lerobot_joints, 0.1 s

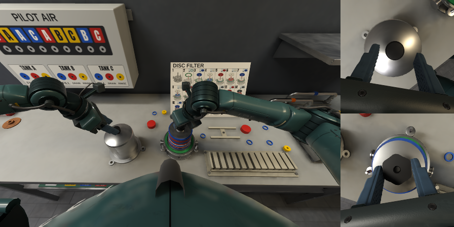R joints 66 31 -73 123 -125 92 56, 414 -44 177, 35 18 -92, 46 -89 1, 41. L joints 110 71 -118 129 -94 56 7, 392 219 186, 25 -30 -92, -77 -63 0, 53. Torso joints 491. Base. Head 0 47. Camera 109 0 559, 68 0 -73, 0 -100 0
{"right_j1.pos": 66.4, "right_j2.pos": 30.9, "right_j3.pos": -73.2, "right_j4.pos": 122.5, "right_j5.pos": -125.2, "right_j6.pos": 91.7, "right_j7.pos": 56.3, "right_grip.pos": 37, "left_j1.pos": 109.6, "left_j2.pos": 71.1, "left_j3.pos": -118.0, "left_j4.pos": 129.3, "left_j5.pos": -94.0, "left_j6.pos": 56.0, "left_j7.pos": 7.3, "left_grip.pos": 48, "t1.pos": 491.1, "forward.pos": 0.0, "left.pos": 0.0, "turn_left.pos": 0.0, "pan.pos": 0.0, "tilt.pos": 46.9}

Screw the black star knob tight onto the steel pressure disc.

{"right_j1.pos": 65.6, "right_j2.pos": 29.2, "right_j3.pos": -73.8, "right_j4.pos": 122.3, "right_j5.pos": -127.8, "right_j6.pos": 94.6, "right_j7.pos": 63.2, "right_grip.pos": 29, "left_j1.pos": 109.6, "left_j2.pos": 71.1, "left_j3.pos": -118.0, "left_j4.pos": 129.3, "left_j5.pos": -93.9, "left_j6.pos": 56.0, "left_j7.pos": 7.3, "left_grip.pos": 48, "t1.pos": 491.0, "forward.pos": 0.0, "left.pos": 0.0, "turn_left.pos": 0.0, "pan.pos": -0.1, "tilt.pos": 46.8}
